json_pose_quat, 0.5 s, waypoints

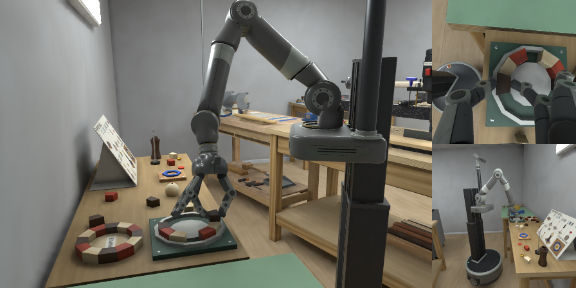R 383 311 947, -16 42 -89, 90 44 4, 27, tips 0 -27 176, 30 113 167, 0 23 178, -30 114 166. Base. Camera 156 1220 1366, 22 -95 -22, -97 -22 -2
{"arm": {"position": [0.383, 0.311, 0.947], "rotation": [0.186, -0.510, -0.828, -0.140], "gripper": 0.027, "thumb": [0.000, -0.027, 0.176], "index": [0.030, 0.113, 0.167], "middle": [0.000, 0.023, 0.178], "ring": [-0.030, 0.114, 0.166]}, "base": [0.000, 0.000, 0.000]}

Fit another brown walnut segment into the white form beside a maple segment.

{"arm": {"position": [0.383, 0.312, 0.929], "rotation": [0.185, -0.510, -0.828, -0.141], "gripper": 0.012, "thumb": [0.000, -0.024, 0.175], "index": [0.030, 0.119, 0.162], "middle": [0.000, 0.019, 0.177]}}
